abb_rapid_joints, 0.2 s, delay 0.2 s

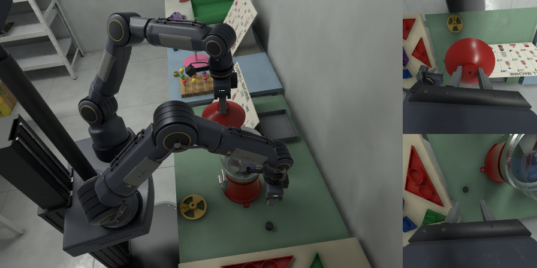R joints -13 49 -30 79 3 54 11, 559 -262 211, -1 0 -100, 34 94 0, 47. L joints -31 42 13 60 -23 93 26, 480 -37 460, -1 -1 -100, 30 95 -1, 37. Torso joints 580. Base. Camera 299 -638 1050, 11 65 -75, 96 -27 -10
T_ROB_R: MoveAbsJ [-13.1,48.9,-29.9,78.6,2.7,54.2,11.3], vmax, fine, tool0;
T_ROB_R: g_MoveTo 47.0;
T_ROB_L: MoveAbsJ [-31.2,41.7,12.8,59.7,-22.7,93.1,25.9], vmax, fine, tool0;
T_ROB_L: g_MoveTo 36.6;
Set_torso [579.5];
Set_base [0.0,0.0,0.0];

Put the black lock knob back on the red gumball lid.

T_ROB_R: MoveAbsJ [-2.0,55.3,-19.3,77.6,-5.7,45.7,-22.3], vmax, fine, tool0;
T_ROB_L: MoveAbsJ [-33.6,54.6,10.6,43.2,-23.6,95.4,30.5], vmax, fine, tool0;
T_ROB_L: g_MoveTo 0.0;
Set_base [-0.1,0.0,0.0];
